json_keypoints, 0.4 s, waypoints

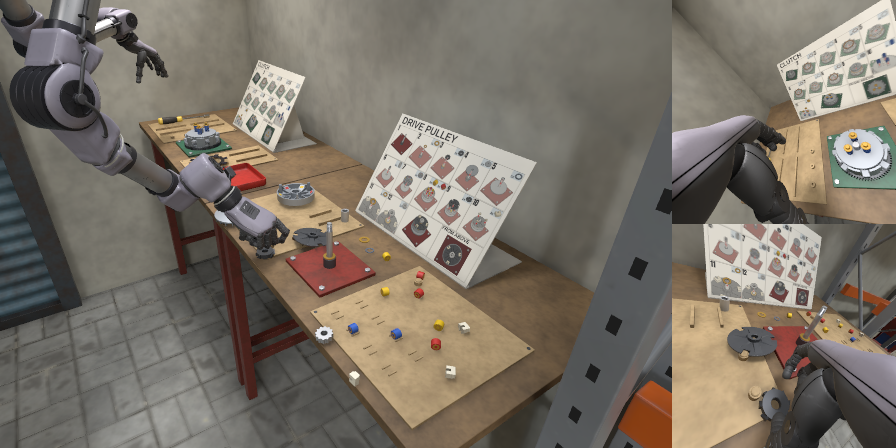R 146 -378 30, 19 8 -98, 22 -97 -4, 27, tips 15 17 108, 24 76 110, 5 43 74, -11 40 66, -27 38 59. L 593 425 260, 0 0 -100, -100 0 0, 96, tips 15 12 123, 26 -105 124, 5 -106 125, -16 -106 122, -40 -102 103. Base. Camera -552 -935 594, 77 40 -50, 46 -89 0
{"right": {"points": [122.8, -387.6, 147.7, 140.3, -354.8, 31.2, 150.9, -401.1, 29.4], "thumb": [15.2, 17.1, 108.4], "index": [23.6, 76.0, 109.8], "middle": [5.0, 43.3, 74.1], "ring": [-11.3, 40.0, 65.8], "little": [-27.0, 37.5, 59.4]}, "left": {"points": [592.5, 424.6, 380.0, 534.5, 424.6, 260.0, 650.5, 424.6, 260.0], "thumb": [15.0, 12.0, 123.1], "index": [25.9, -105.4, 124.4], "middle": [5.0, -106.2, 125.3], "ring": [-16.1, -106.3, 121.7], "little": [-39.7, -102.0, 103.2]}, "base": [0.0, 0.0, 0.000]}

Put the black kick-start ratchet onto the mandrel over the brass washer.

{"right": {"points": [121.5, -388.2, 118.9, 138.7, -355.2, 2.4, 149.8, -401.7, 0.7], "thumb": [15.3, 17.2, 109.3], "index": [23.8, 75.5, 109.0], "middle": [5.0, 44.0, 73.4], "ring": [-11.4, 40.0, 65.9], "little": [-27.1, 37.5, 59.4]}}
